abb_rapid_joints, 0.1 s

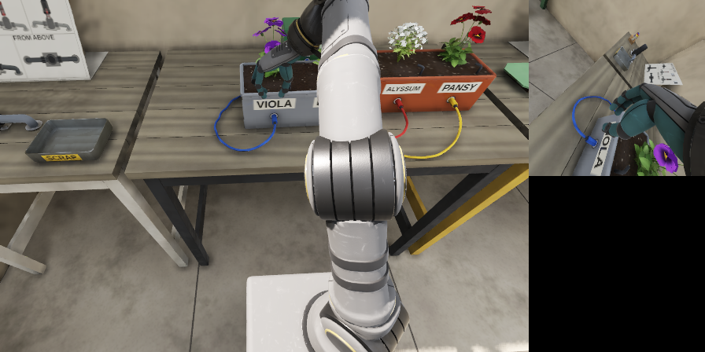R joints -43 22 -58 72 56 90 -94, 490 112 1010, 13 -2 -99, 14 99 0, 25, tips 13 21 105, 20 58 106, 6 58 105. Torso joints 379. Base. Head -3 53. Camera 13 155 1342, 60 -3 -80, -5 -100 0
MoveAbsJ [-43.2,21.7,-57.8,72.4,55.6,90.4,-93.7], vmax, fine, tool0;
g_MoveTo 24.5;
Set_thumb [12.9,20.9,104.6];
Set_index [19.9,58.0,105.5];
Set_middle [5.8,58.0,105.1];
Set_torso [378.9];
Set_base [0.0,0.0,0.0];
Set_head [-2.8,53.4];

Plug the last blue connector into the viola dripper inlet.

MoveAbsJ [-40.8,24.1,-59.9,56.7,58.6,98.2,-75.9], vmax, fine, tool0;
g_MoveTo 25.3;
Set_thumb [12.7,20.6,104.6];
Set_index [19.8,57.9,105.5];
Set_middle [5.8,58.7,105.1];
Set_base [-0.1,-0.1,0.0];
